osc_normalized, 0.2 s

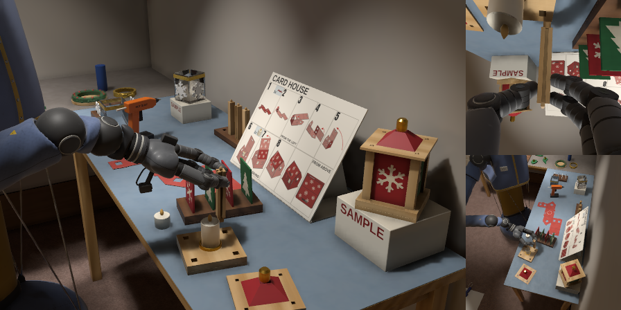R 857 -76 159, 66 58 -48, -65 76 2, 13, tips 0 -18 176, 15 18 178, -15 18 178. Base. Camera 1301 -1001 644, -37 84 -39, 92 40 -1

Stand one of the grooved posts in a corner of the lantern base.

[0.036, -0.010, -0.075, 0.000, 0.000, 0.000, 1.00, 0.000, 0.000, 0.000, 0.000, 0.000, 0.000, 0.000, 0.000, 0.000, 0.000, 0.000, -0.001]
